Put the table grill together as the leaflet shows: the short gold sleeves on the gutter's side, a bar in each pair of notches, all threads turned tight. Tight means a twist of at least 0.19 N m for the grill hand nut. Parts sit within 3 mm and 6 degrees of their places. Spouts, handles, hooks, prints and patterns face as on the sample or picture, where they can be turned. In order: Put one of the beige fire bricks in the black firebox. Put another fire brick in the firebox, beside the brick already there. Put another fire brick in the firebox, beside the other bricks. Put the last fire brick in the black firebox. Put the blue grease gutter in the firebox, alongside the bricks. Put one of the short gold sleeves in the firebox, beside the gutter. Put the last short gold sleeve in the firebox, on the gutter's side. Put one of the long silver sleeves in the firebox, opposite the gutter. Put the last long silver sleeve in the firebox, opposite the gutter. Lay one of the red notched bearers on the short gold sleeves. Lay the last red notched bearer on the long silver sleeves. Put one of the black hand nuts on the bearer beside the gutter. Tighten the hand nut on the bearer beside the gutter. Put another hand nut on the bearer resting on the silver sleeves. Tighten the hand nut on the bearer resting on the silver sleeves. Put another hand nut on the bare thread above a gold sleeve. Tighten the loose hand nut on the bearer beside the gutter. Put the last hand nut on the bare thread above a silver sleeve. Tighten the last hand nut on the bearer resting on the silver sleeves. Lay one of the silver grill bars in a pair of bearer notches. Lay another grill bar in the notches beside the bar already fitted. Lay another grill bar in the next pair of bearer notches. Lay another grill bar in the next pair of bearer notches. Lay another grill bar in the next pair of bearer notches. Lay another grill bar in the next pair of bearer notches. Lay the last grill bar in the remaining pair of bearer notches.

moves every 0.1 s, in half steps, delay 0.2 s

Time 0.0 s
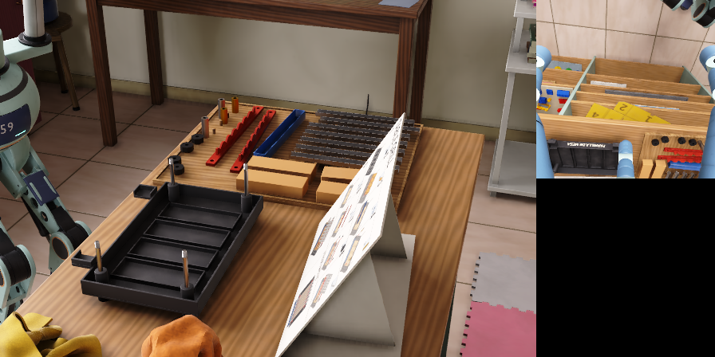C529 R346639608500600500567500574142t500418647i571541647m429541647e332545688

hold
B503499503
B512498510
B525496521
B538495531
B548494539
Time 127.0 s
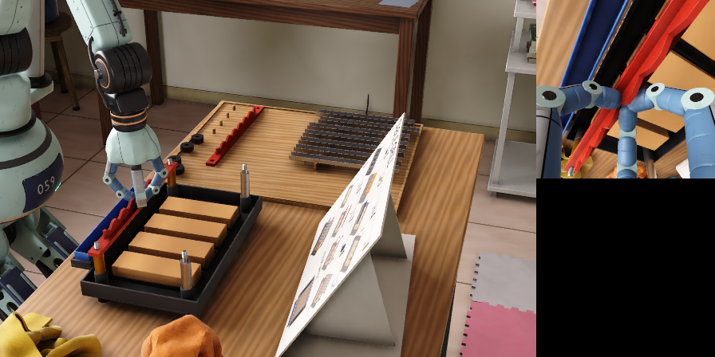C529 R441677547503600498596496472005t500487633i508506632m494506632e398557598

Rt500499500m495502501
R500498500m497500501
R502484501
R502468504i501500500
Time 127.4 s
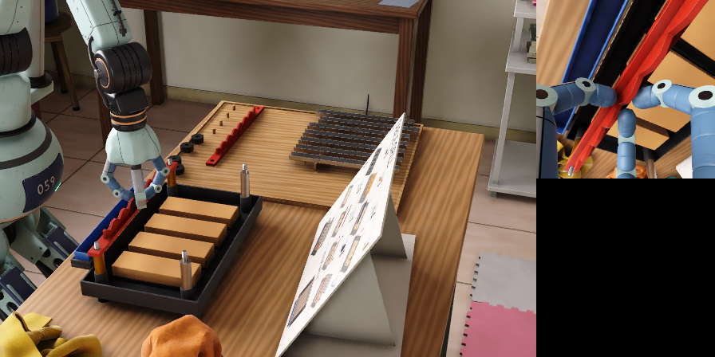C529 R441677547503600498596496472016t500482632i513508632m487509632e398557599

R506454521
R514450543
R523470570500502500500
R531494592502502501500
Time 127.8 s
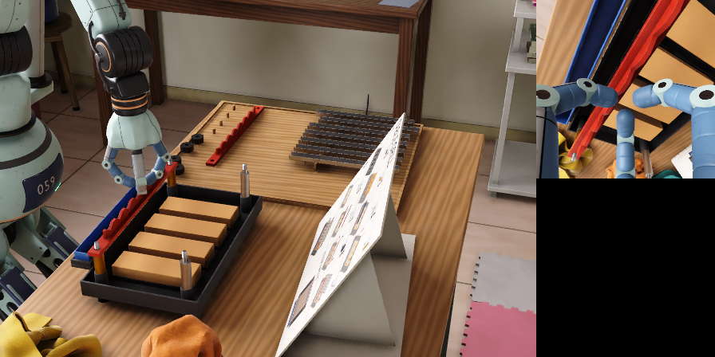C529 R442669550503600498596496472016t500483632i514508632m486508632e396555602

R536506601
R536510604
R536512604502502501500
R535514603
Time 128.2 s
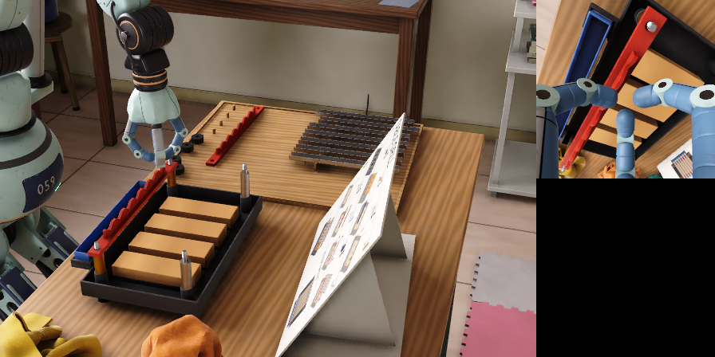C529 R449668570502600498596497471016t500483632i514508632m486508632e394551611

R535518603
R535520603503500500500
R536518601
R536518604503502500500
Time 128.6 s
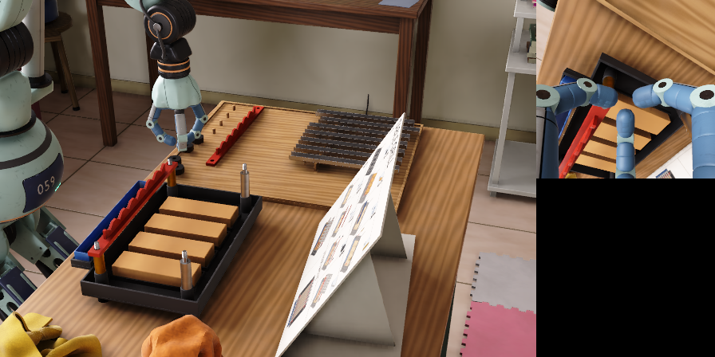C529 R456671592502600498595498470016t500483632i514508632m486508632e395550617

R535518603
R535518600
R536518601503500500500
R536518601
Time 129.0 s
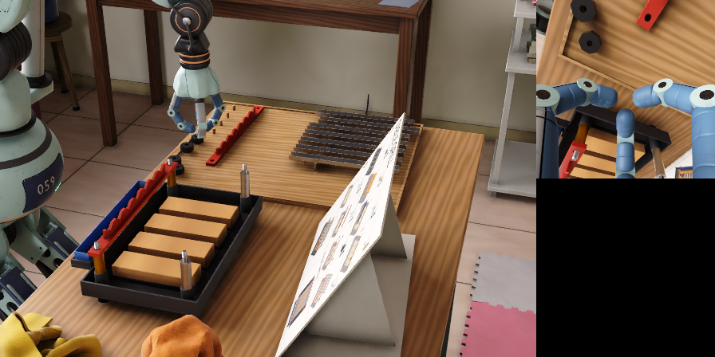C529 R464675615501600498595498469016t500483632i514508632m486508632e401552622

R536520601
R535520600502502501500
R536518604
R536518601
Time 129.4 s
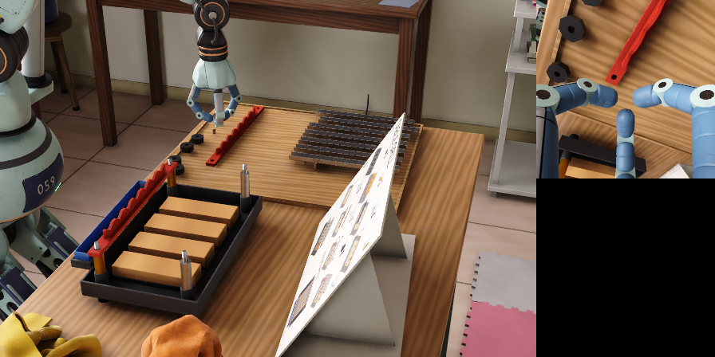C529 R472679637501600499595499468016t500483632i514508632m486508632e408556629

R533522596503500500500
R528526587
R521530560
R512532533
